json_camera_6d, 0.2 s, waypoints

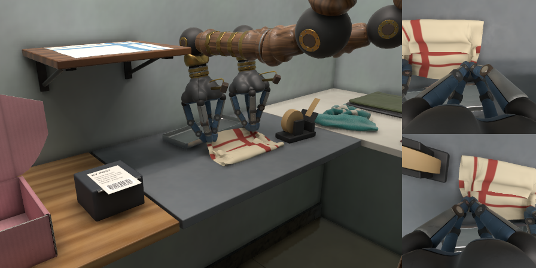R 175 -32 1186, 13 97 18, -99 13 2, 0, tips 0 -7 182, 8 2 183, 0 13 182, -12 -1 182. L 26 4 1088, 17 97 20, -15 22 -96, 0, tips 0 9 181, 11 1 184, 0 -8 183, -14 4 181. Base. Camera 432, -1 -94 -34
{"right": {"position": [0.175, -0.032, 1.186], "rotation": [0.007, 0.180, -0.984, -0.991, 0.133, 0.018], "gripper": 0.000, "thumb": [0.000, -0.007, 0.182], "index": [0.008, 0.002, 0.183], "middle": [0.000, 0.013, 0.182], "ring": [-0.012, -0.001, 0.182]}, "left": {"position": [0.026, 0.004, 1.088], "rotation": [0.973, -0.134, -0.188, -0.155, 0.225, -0.962], "gripper": 0.000, "thumb": [0.000, 0.009, 0.181], "index": [0.011, 0.001, 0.184], "middle": [0.000, -0.008, 0.183], "ring": [-0.014, 0.004, 0.181]}, "base": [0.000, 0.000, 0.000]}

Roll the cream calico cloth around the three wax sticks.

{"right": {"position": [0.190, -0.042, 1.159], "rotation": [-0.011, 0.252, -0.968, -0.997, 0.066, 0.029], "gripper": 0.000, "thumb": [0.000, 0.024, 0.164], "index": [-0.034, 0.000, 0.155], "middle": [0.000, -0.027, 0.153], "ring": [0.028, 0.000, 0.153]}, "left": {"position": [0.040, -0.007, 1.063], "rotation": [0.983, -0.066, -0.173, -0.149, 0.273, -0.950], "gripper": 0.000, "thumb": [0.000, -0.007, 0.172], "index": [-0.016, 0.000, 0.170], "middle": [0.000, 0.013, 0.170], "ring": [0.008, 0.000, 0.169]}, "base": [0.000, 0.000, 0.000]}
